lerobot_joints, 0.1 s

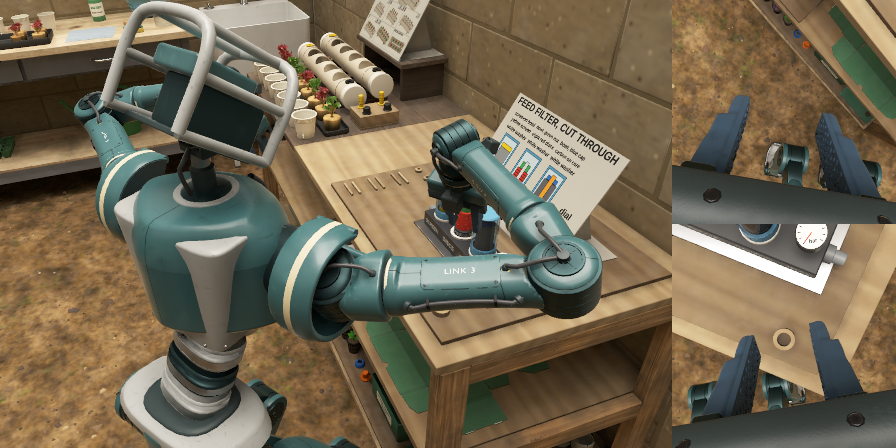R joints 121 69 -99 127 -86 89 57, 405 -269 237, 35 0 -94, 0 -100 0, 39. L joints 118 69 -95 126 -87 90 57, 406 272 235, 34 0 -94, 0 -100 0, 51. Torso joints 334. Base. Camera -439 -627 834, 65 52 -55, 60 -80 -4
{"right_j1.pos": 121.4, "right_j2.pos": 68.8, "right_j3.pos": -98.9, "right_j4.pos": 126.5, "right_j5.pos": -85.9, "right_j6.pos": 88.5, "right_j7.pos": 57.3, "right_grip.pos": 35, "left_j1.pos": 117.5, "left_j2.pos": 68.9, "left_j3.pos": -95.1, "left_j4.pos": 125.9, "left_j5.pos": -86.7, "left_j6.pos": 90.3, "left_j7.pos": 56.9, "left_grip.pos": 46, "t1.pos": 334.2, "forward.pos": 0.0, "left.pos": 0.0, "turn_left.pos": 0.0}

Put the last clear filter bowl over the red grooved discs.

{"right_j1.pos": 121.4, "right_j2.pos": 68.8, "right_j3.pos": -99.0, "right_j4.pos": 126.4, "right_j5.pos": -85.9, "right_j6.pos": 88.6, "right_j7.pos": 57.3, "right_grip.pos": 35, "left_j1.pos": 117.5, "left_j2.pos": 68.9, "left_j3.pos": -95.1, "left_j4.pos": 125.9, "left_j5.pos": -86.7, "left_j6.pos": 90.2, "left_j7.pos": 56.9, "left_grip.pos": 46, "t1.pos": 334.2, "forward.pos": 7.1, "left.pos": 30.5, "turn_left.pos": -6.2}
